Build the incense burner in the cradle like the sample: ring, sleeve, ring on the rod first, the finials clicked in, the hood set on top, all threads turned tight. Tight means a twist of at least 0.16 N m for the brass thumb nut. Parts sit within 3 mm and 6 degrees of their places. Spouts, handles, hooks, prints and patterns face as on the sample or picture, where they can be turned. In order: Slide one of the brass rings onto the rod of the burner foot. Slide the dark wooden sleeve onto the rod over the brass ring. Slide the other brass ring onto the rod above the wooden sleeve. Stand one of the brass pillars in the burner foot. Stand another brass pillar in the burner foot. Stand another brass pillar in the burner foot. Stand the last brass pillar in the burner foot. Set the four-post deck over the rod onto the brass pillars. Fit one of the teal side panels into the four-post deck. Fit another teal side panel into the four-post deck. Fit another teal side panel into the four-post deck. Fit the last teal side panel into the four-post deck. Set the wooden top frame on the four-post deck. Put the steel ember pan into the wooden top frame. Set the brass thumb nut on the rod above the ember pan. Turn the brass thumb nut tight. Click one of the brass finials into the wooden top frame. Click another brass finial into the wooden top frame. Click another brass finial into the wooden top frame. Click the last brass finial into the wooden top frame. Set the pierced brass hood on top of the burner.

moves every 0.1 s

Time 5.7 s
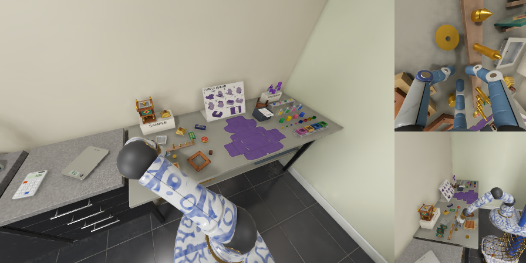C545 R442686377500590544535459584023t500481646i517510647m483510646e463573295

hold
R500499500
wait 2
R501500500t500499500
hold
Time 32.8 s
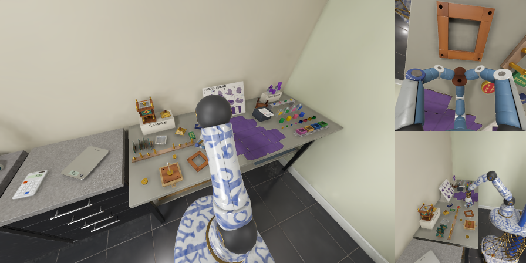C545 R513670379500600501472499596021t500480632i515509632m484509631e511555320

R457469474499498500500i490494494
R456473472499498500500m509495495
R455475472499498500500
R454476472499497500500
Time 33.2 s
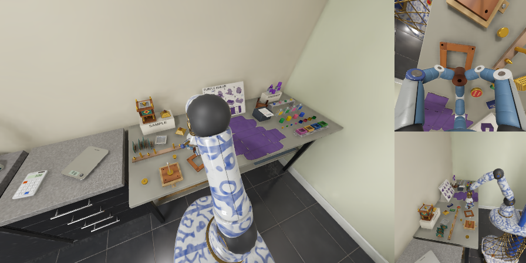C545 R495659368500600500469500595021t500480632i515508632m484508632e506547306

R454476472499497500500
R454476472
R455477473499498500500
R456478474
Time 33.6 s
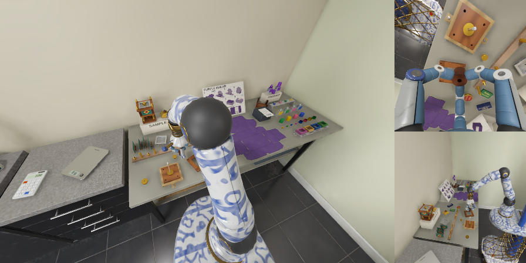C545 R475649356501600500465500594021t500480632i515508632m484508632e504542295

R463481478
R471485482499499501500
R475489485
R477493487e493500492
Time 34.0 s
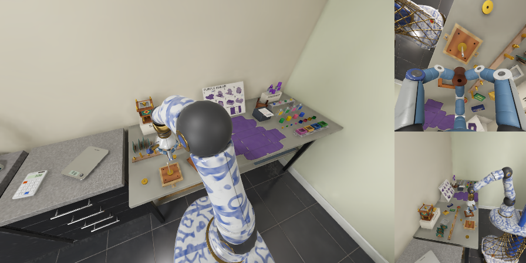C545 R463643348500600499464501593021t500480632i515508632m484508632e503541290

R484501490
R491508494
R497508498
R499505500
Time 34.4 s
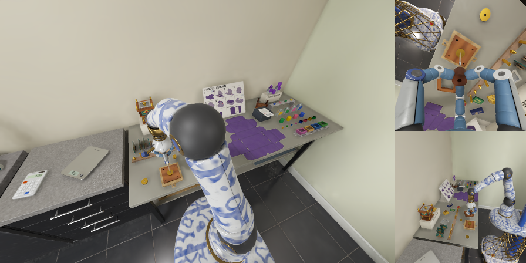C545 R459645346500600499464501593021t500480632i515508632m484508632e500542289

R500502500
hold
hold
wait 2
R501508500
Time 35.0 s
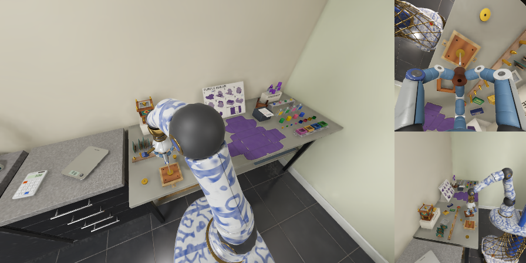C545 R459646346500600499464501593021t500480632i515508632m484508632e500542289

R501517501
R500519501
R500515501
R501508500
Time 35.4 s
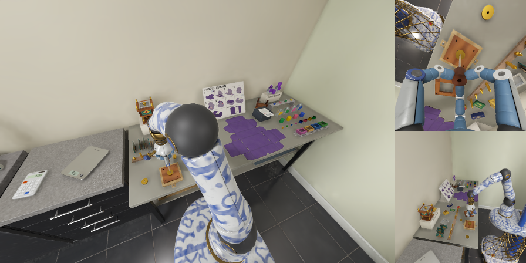C545 R459652347500600499464501593021t500480632i515508632m484508632e498544291

hold
R500500499t500507496i491493493
hold
hold
